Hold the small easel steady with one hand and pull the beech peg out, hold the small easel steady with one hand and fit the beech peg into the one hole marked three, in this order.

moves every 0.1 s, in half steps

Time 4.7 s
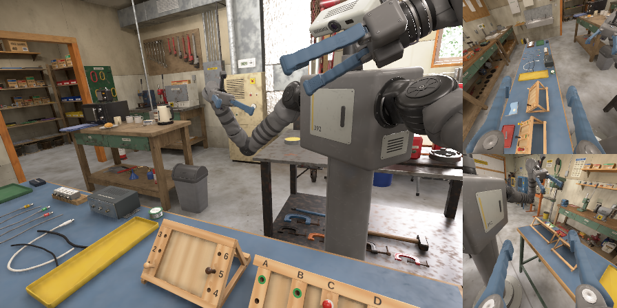C517 R499524466538520410415468458124e512584544 L525501365416540537551533579124e604542297

R500500500500500500460 L500500500500500500460
R496504492501504498460 L493512499498502496460
R490512477501512496460 L483530496493502489460
R481524454503522490500 L462558493485504480500
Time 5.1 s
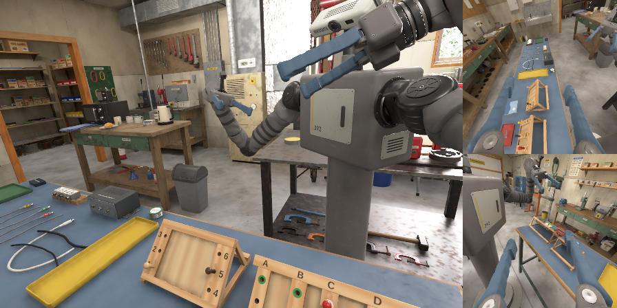C517 R498525464535520408413469461095e513584543 L524504365418544537553533578100e604541297

R471536431506532487460 L446586490478506473460
R460544412509540482460 L432608492472506470463e468478498
R453550401511544480460e515536458 L427622495469506468500e449484503
R447554394512544479460e506532454 L424626498467502471500e434490506
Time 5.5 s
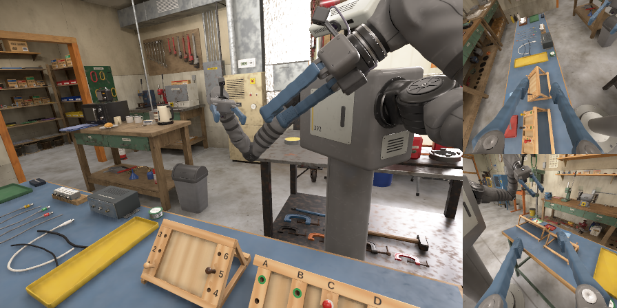C517 R492533450517522404404480479068e515589538 L513521364428562532561534571049e600538296

R442558387513544477461e497526449 L425628504466498475500e423494510
R439558384515542478500e484516446 L424626508465494480500
R434558384516538477500e474508443 L425626514465492483500
R432560384517536478500e465500438 L425624520466488488500
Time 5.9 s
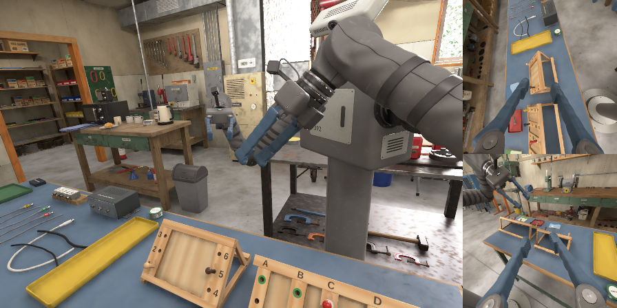C517 R482542431499530404400494499040e513592530 L500542365436575517564539566049e587538298

R432560384519532479500e460494432 L428624522465484493500
R437556393519528482500 L434614524467480497500e407502533
R444550407517524485500 L443600523470478499500e414488534
R447544419516522487500 L450588524476478501500e419464530
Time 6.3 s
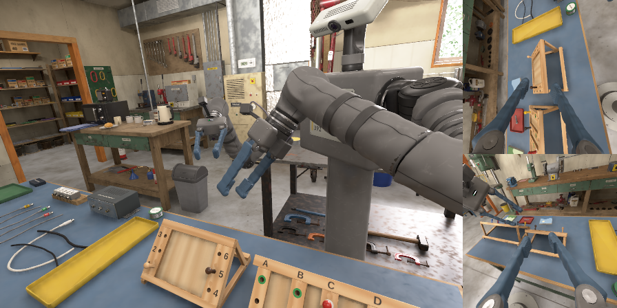C517 R472551414489540409401504514040e506591519 L489561369438578497559549564049e572538303

R448544420516520490500 L456578523478478503500e423418528
R445548418517518488500 L460574522481476505500e421376534
R442552413520516488500e446456452 L465566518481476505500e417356546
R435558405524516486500e432434461 L473554512485478506500e425370555
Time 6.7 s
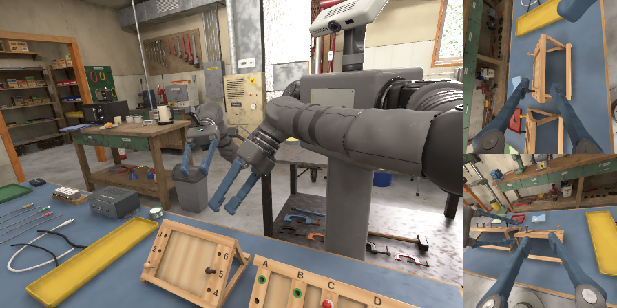C517 R463559400484550415403510523040e500588509 L483573373438576480549558565049e559522309

R429562400527518486500e420414462 L481538505489482504500e440396552
R426566397528518487500e422406448 L489522501493488502500e463432537
R423570398530516488500e428402433 L494512501e480458522
R421572401532514489500e434394419 L497506500
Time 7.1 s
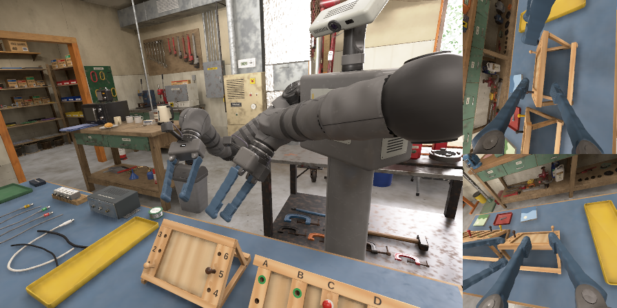C517 R452570382482564425407513533040e488573500 L481577373438574472544561566049e551508316

R421572406535512492500e448398402
R427568416533510493500e464406394
R433560426532508495500e476412396
R447548445525508497500e487430410
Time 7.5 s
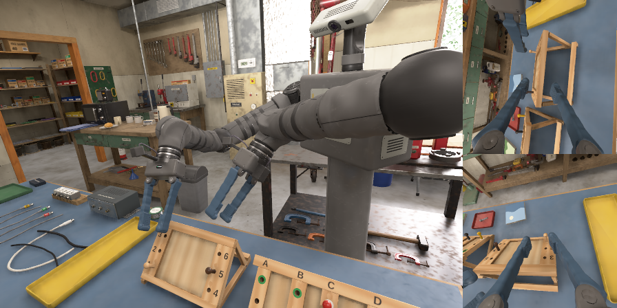C517 R440581368482578439409510540040e481558484 L481577373439574472544561566049e550507317

R462534462520506501500
R476520478513504500500
R486510489
hold
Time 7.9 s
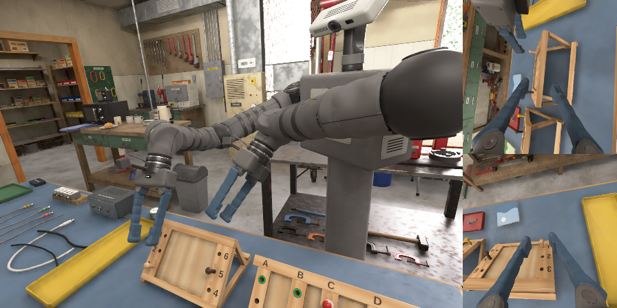C517 R436584364482582445410508542040e480551475 L481577373439574472544561566049e551507317

hold
hold
L497502500
L488516496e498498503
L475534490e492500507
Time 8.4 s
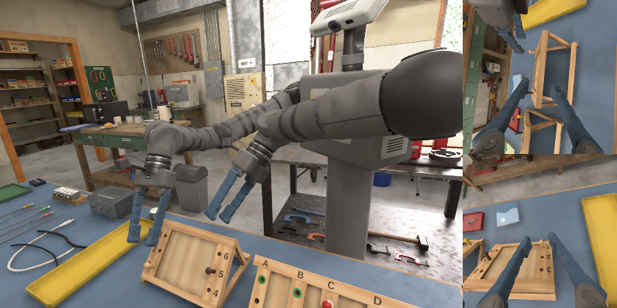C517 R436584364481582446410507542040e480551474 L480578373439574472544561566049e550508317

L464548484e491512505
L458552482e489524504
L463548483500502500500e492524504
L472538488e493518502
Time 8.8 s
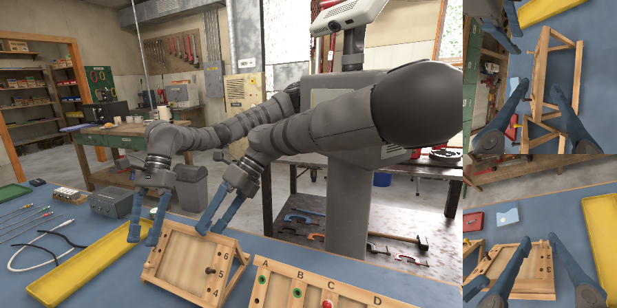C517 R436584364481582446410507542040e480551475 L473586370439574472544561566049e549510318

L483524492e497510500
L491510495
hold
hold
hold
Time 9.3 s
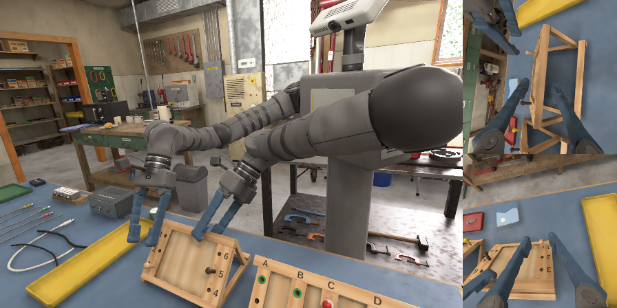C517 R436584364481582446410507542040e480551475 L472588369438574473544561566049e548511318

L500500500500500500460
L500500500500500500460
L500500500500500500460
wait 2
L500500500500500500469
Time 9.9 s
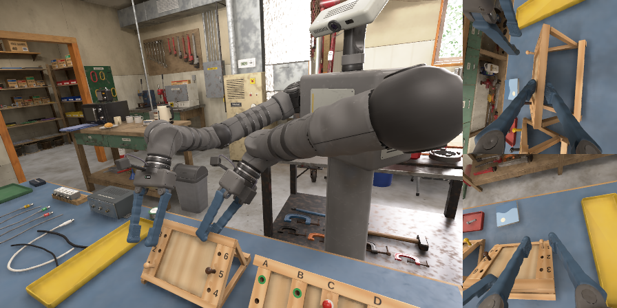C517 R436584364481582446410507542040e480551475 L472588369438574473544561566016e548511318

hold
hold
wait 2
R501526496 L500502500
R502552491 L500506500
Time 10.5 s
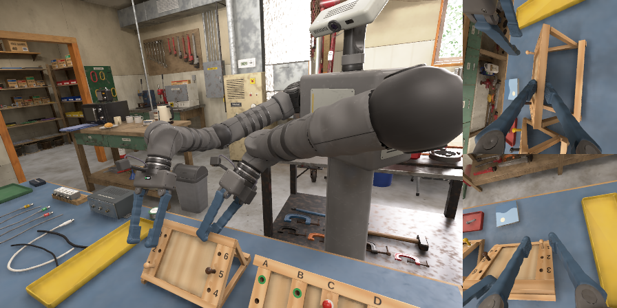C517 R436586364481582446410507542040e480551474 L472588369438574473544561566015e548511318

R502572488 L498508499e496496505
R502574488499500502500 L498512499e496496505
R499562492
R499546494
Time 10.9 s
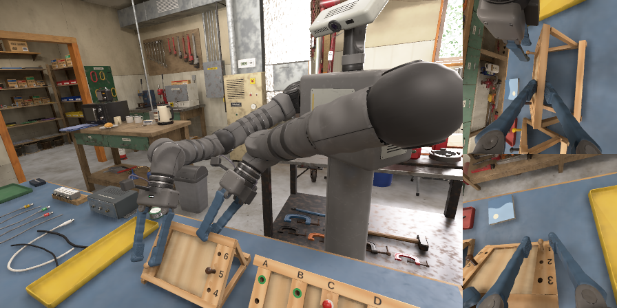C517 R437597362481582445410507542040e483557473 L472588369438573472544562566015e548510318

R498528496e502504501
R500516497e496494505
hold
R500504500
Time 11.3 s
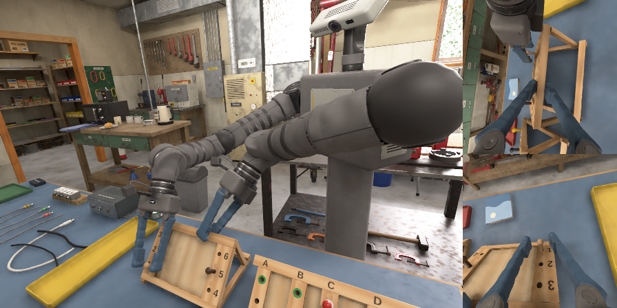C517 R437600362481581445410507542040e483557473 L472588369438573472544562566015e548510318

hold
hold
R498500499500500500460
hold
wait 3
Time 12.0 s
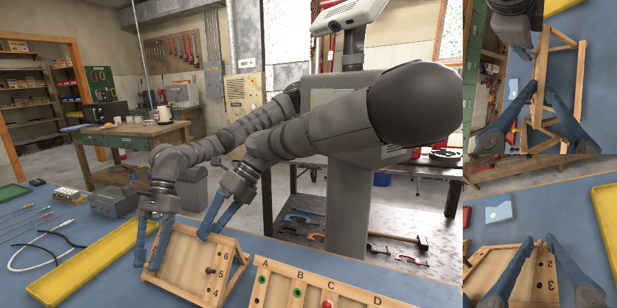C517 R437600362481581445410507542016e483557473 L472588369438573472544562566015e548510318

hold
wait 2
R498498499 L499514502
R498496496
R495492493
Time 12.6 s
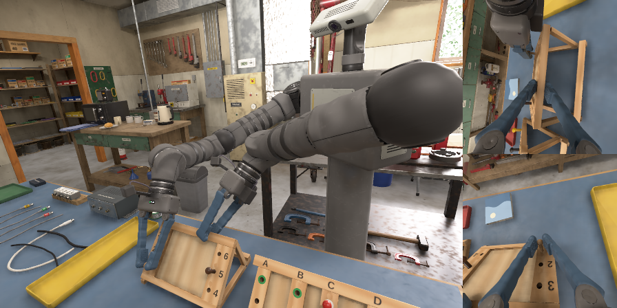C517 R436600362481581445410507542012e483557473 L472588369438573472543562566015e548510319

R495488491 L500516503
R493486487
R493484487
R494488488 L502514501
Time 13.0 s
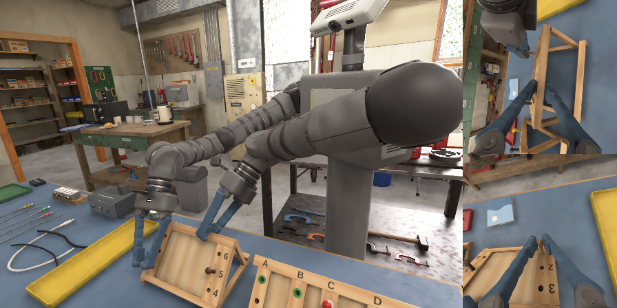C517 R435598360481581445410507542012e483555471 L471588369438573472543562566015e547510319

R495492491 L500514500
hold
hold
hold
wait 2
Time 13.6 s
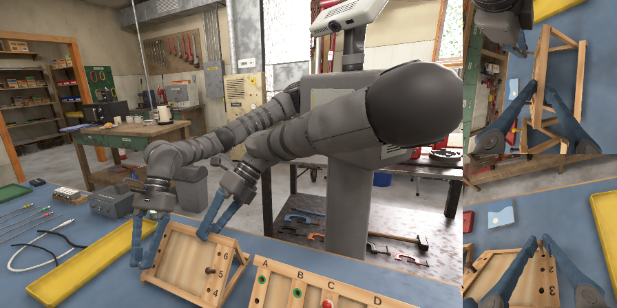C517 R435597359481581445410507542012e483554469 L471588369438573472543562566015e547510319

R508480516
R518458535501500498500
R526440551
R530436555502500497500
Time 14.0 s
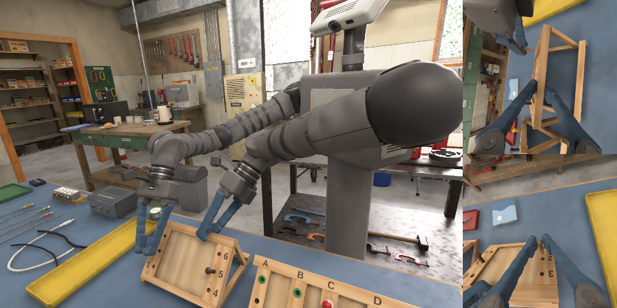C517 R438590364480581445410507543012e481553475 L471588369438573472543562566015e547510319

R527446547
R518462535
R512480520
R506494512
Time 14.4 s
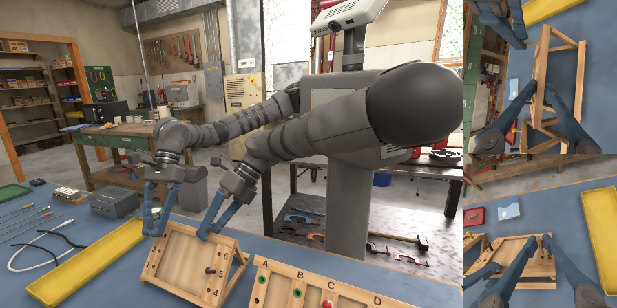C517 R441584370481582446410507543012e478550482 L471588369438573472543562566015e547510319

hold
R502506504
R503508505
R502510507
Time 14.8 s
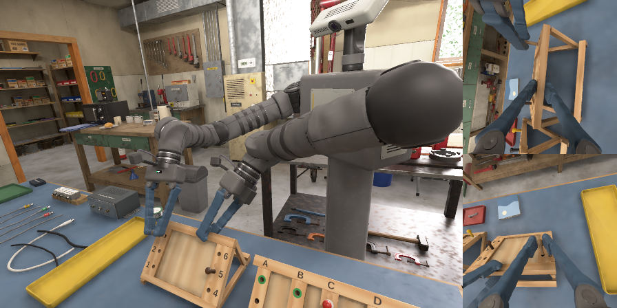C517 R442584371481582446410507543012e478550483 L471588369438573472543562566015e547510319

R502508507
R502508507
hold
hold
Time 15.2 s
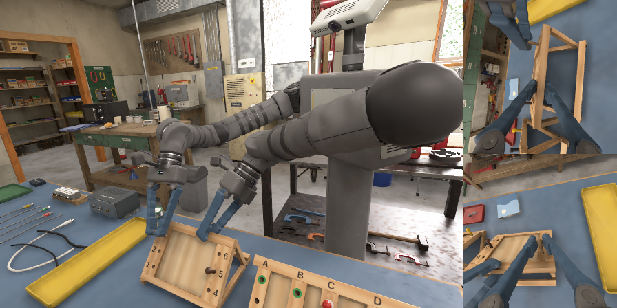C517 R442585372481582446410508543012e478551485 L471588369438573472543562566015e547510319

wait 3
R500506503 L500512500
R502510504
R504512508
R504514508 L498512499
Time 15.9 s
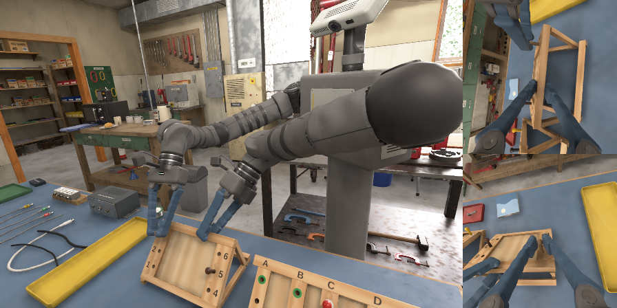C517 R442586372481582446410507543012e478552485 L471588369438573472543562566015e547510319

R504512508503500500500
R504512508
R503512505
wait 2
R500502500 L500508500
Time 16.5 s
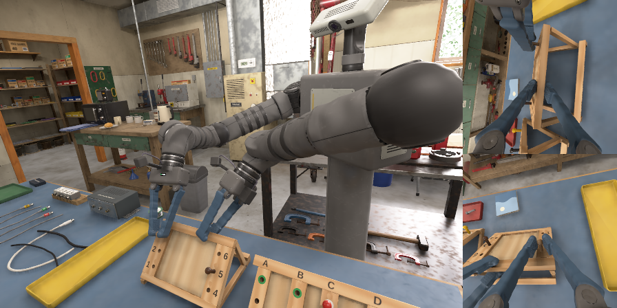C517 R443587373481582446410507543012e478552486 L471588370438573472543562566015e548510319

R500500500 L500504500
L502502501
hold
hold
R500498500500500500528 L502502501501500498535
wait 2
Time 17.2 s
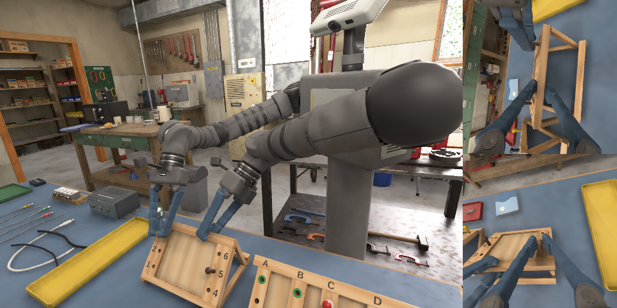C517 R443587373481583447410507543012e478552486 L471588370438573472543562566015e548510319

hold
L500502500
hold
hold
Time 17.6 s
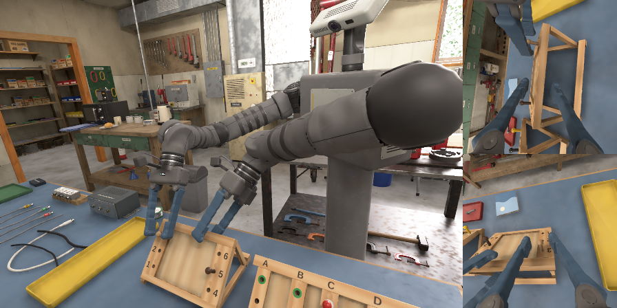C517 R443587373481583447410507543040e478552486 L472589370438574473544561566050e548510318

hold
R499486502 L507488503
R499470504 L519476508
R499448507 L533460513
R503432512 L545448518
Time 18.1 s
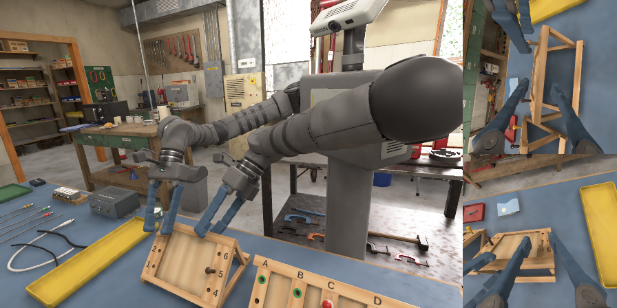C517 R443583374481582447410507543040e477549486 L474586371438574473544561566050e548508318

R513418523 L556434519e518444499
R525410533 L566424517
R534414537e488464531 L568424514
R537424540 L564430510
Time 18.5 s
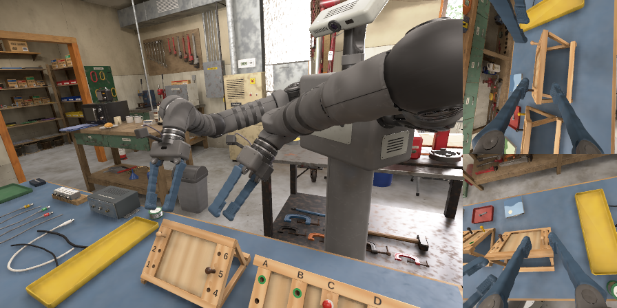C517 R446569378481582447410507543040e475542490 L484574374438573473544561566050e552499317

R535440536 L555440508
R529450531 L545452505
R521470519 L529470502
hold
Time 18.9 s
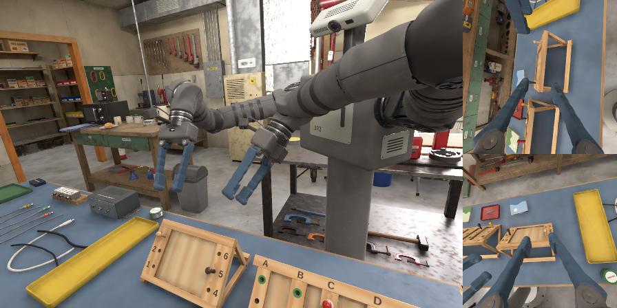C517 R451560383481582447410507543040e474539495 L492565375438573473544561566050e557493316

hold
L500498500
hold
R500500500
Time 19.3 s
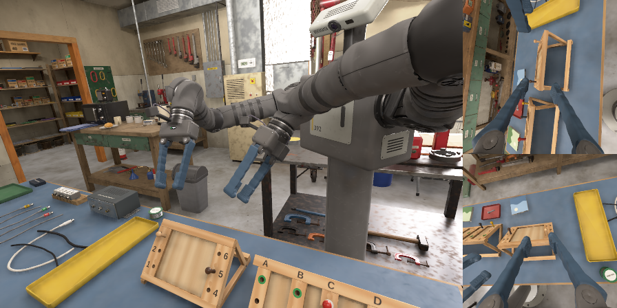C517 R451560384481582447410507543040e474538495 L493565375438574473544561566050e557492316

L500500500
hold
hold
hold
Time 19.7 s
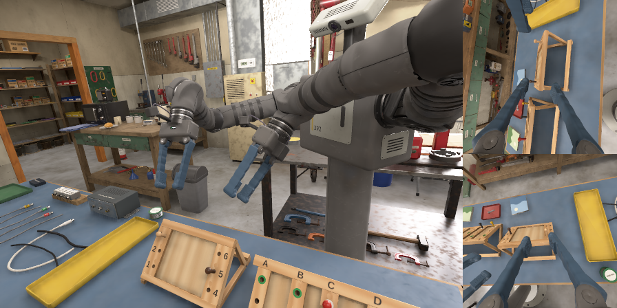C517 R451560384481583447410507543040e474538495 L493565375438574473544561566050e557492316

hold
hold
hold
hold
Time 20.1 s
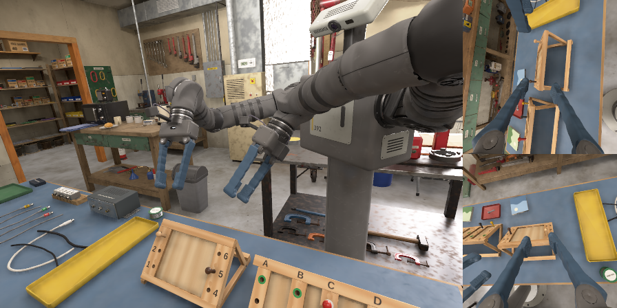C517 R451560384481583447410507543040e474538495 L493565375438574473544561566050e557492316

done
